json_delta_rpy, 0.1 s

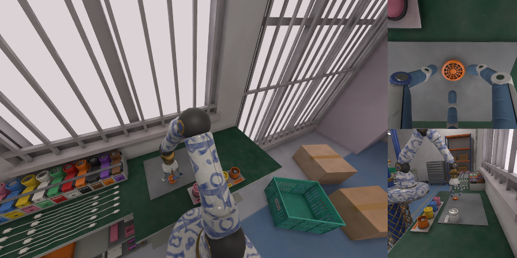R 473 58 811, -1 0 -100, 50 87 0, 64, tips 0 -41 146, 35 20 146, -34 20 146. Base. Camera 18 116 1549, 70 -32 -63, -42 -91 0

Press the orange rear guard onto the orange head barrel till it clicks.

{"arm": {"position": {"x": 0.2, "y": 0.7, "z": -0.2}}}
